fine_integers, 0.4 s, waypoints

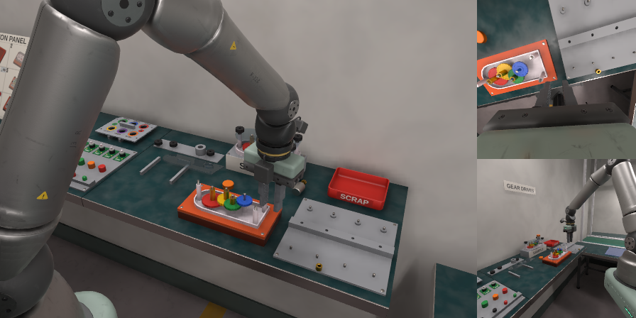R 250 -415 107, 0 0 -100, -71 -71 0, 23. Base. Camera -342 -247 601, 83 -14 -54, -16 -99 0
24979,-41487,10713,29010,-12025,52,2298,0,0,0

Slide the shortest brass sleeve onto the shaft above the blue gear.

17486,-47792,7874,28999,-12018,22,2298,7,15,1
